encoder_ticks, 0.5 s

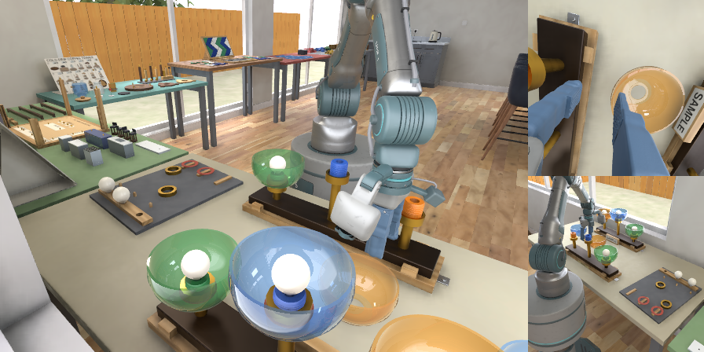R joints -59 35 98 0 47 128, 324 490 101, 1 1 -100, 93 36 1, 53. Torso joints 119. Base. Camera 737 805 484, -43 -79 -44, -88 47 1
1376,2443,3163,2046,2577,3507,53,119,0,0,2048

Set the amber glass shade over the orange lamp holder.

1377,2486,3167,2046,2532,3506,25,119,0,0,2048
